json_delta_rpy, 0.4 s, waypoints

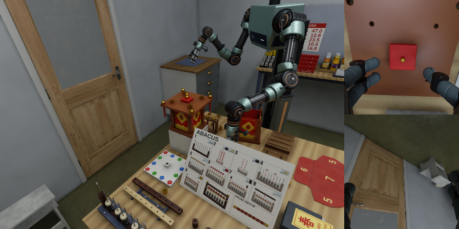R 542 -238 378, 56 0 -83, 0 100 0, 126, tips 0 -75 146, 12 74 147, -12 74 147. L 457 507 80, 0 -1 -100, 70 72 -1, 59, tips 0 39 145, 12 -38 146, -12 -38 146. Base. Camera 792 1291 795, -3 -86 -52, -99 9 -8

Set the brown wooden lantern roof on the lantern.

{"right": {"position": {"x": -0.5, "y": -0.2, "z": 0.1}, "index": {"index_x": 0.0, "index_y": -0.1, "index_z": 0.0}, "middle": {"middle_x": 0.0, "middle_y": -0.1, "middle_z": 0.0}}, "left": {"position": {"x": 0.0, "y": 3.7, "z": -33.3}, "rotation": {"roll": 0.7, "pitch": 0.2, "yaw": 1.1}, "thumb": {"thumb_x": 0.0, "thumb_y": 0.3, "thumb_z": 0.0}, "index": {"index_x": 0.0, "index_y": -0.5, "index_z": 0.0}, "middle": {"middle_x": 0.0, "middle_y": 0.0, "middle_z": -0.2}}, "base": {"forward": 0.0, "left": -0.1, "turn_left": 0.0}}
